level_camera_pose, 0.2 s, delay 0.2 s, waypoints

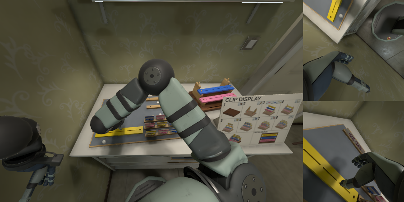R -174 520 308, 2 100 1, -9 -1 100, 60, tips 13 3 104, 18 75 105, 3 76 105, -11 76 102. L -316 380 3, -9 55 -83, 27 -79 -56, 81, tips 13 10 103, 18 -89 104, 3 -90 105, -11 -90 102. Base. Head -26 47. Camera 606, 0 73 68, 100 0 0
R457630327502600501491499600060t500500500i500500500m500500500r500500500 L421595251491555417527421444081t500500500i500500500m500500500r500500500 B500500500 E500500

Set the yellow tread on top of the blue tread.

R450639321501600501490499599060 L421595251490555417527422444081 B500501500
